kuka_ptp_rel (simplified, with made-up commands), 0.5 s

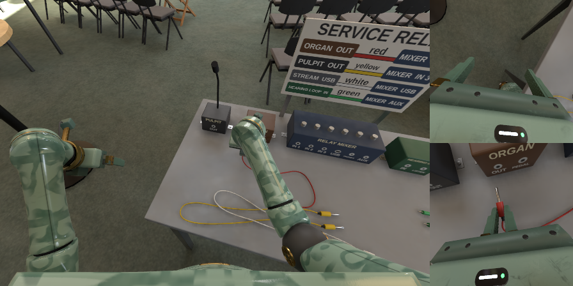R joints 24 -8 -19 85 17 -105 66, 529 -118 56, 41 -13 -91, -26 -97 2, 14. L joints 7 10 17 123 63 -131 39, 418 354 133, 42 0 -91, -1 -100 -1, 110. Torso joints 408. Base. Head 0 52. Camera 119 0 618, 61 0 -79, 0 -100 0

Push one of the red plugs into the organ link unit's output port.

R: PTP_REL {A1 3.26, A2 0.61, A3 0.24, A4 -5.82, A5 -0.24, A6 3.49, A7 -0.52}
R: GRIP(0.0)
L: PTP_REL {A1 0.02, A2 0.03, A3 0.03, A4 -0.07, A5 0.02, A6 0.04, A7 -0.04}
